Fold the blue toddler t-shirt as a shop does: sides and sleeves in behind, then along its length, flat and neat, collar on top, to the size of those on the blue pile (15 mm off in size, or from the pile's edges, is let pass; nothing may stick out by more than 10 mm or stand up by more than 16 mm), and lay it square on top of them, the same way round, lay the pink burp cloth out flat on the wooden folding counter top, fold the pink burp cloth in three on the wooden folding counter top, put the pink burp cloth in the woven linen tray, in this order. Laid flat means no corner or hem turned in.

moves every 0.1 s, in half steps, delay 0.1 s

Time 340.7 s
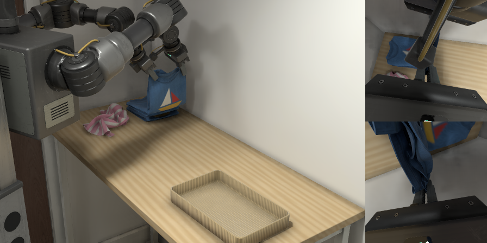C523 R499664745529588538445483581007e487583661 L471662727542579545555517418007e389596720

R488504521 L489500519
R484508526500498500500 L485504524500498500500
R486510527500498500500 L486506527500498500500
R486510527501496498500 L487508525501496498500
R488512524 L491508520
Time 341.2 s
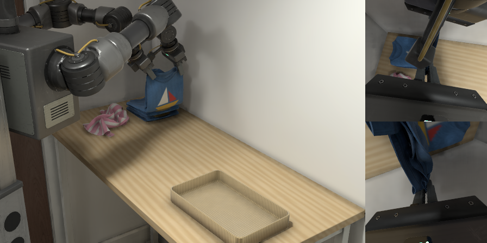C523 R496665751528588538443483581007e482586665 L469663732541579546557517419007e386597723

R490510517 L491508516
R494506508
L498500503
hold
hold
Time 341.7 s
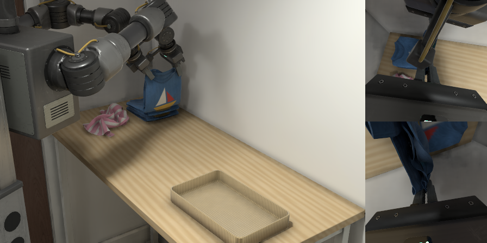C523 R494667754528588539443483580007e479588668 L467664735541579546557517420007e384598725

hold
hold
hold
hold
hold
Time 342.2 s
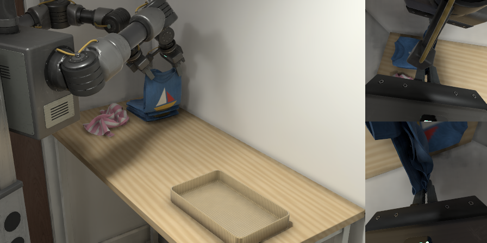C523 R494667754528588539443483580007e479588668 L467664735541579546557517420007e384598725

hold
hold
hold
hold
R500502500 L500502500
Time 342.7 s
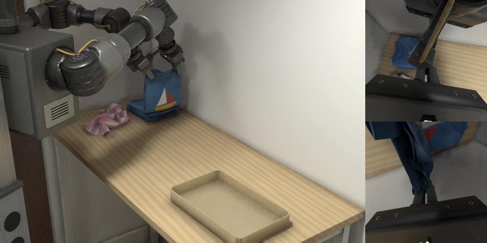C523 R494667754528588539443483580007e479588668 L467664735541579546557517420007e384598725

R502504501502498501500 L500504500502500501500
R502506501 L502506501
R502506501502500501500 L503506500
R502508501502500501500 L503508500502498501500
R500508503 L499508502
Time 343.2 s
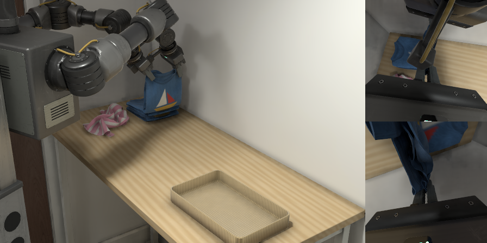C523 R495669754527587540443482580007e480589668 L468665735541578547557518420007e384599725

R495508507505500503500 L495510507505500503500
R491508513508500506500 L490510515508500506500
R485512521508500506500 L483514524510500507500
R479514529508498506500 L477514533510500507500
R472516536510498507500 L471516538508500506500
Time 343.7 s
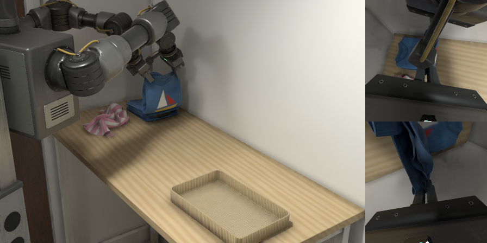C523 R492671758524586544444476579007e481592668 L465668739537577551557525421007e385600724

R469516540510500507500 L468518541508500506500
R472518536510500507500 L471518541510500507500e486504512
R477516533511500505500 L475518536510500507500e486502510
R480520528511500505500 L478520531510498507500e491508506
R482520526510500507500 L479524527510498507500e495512504
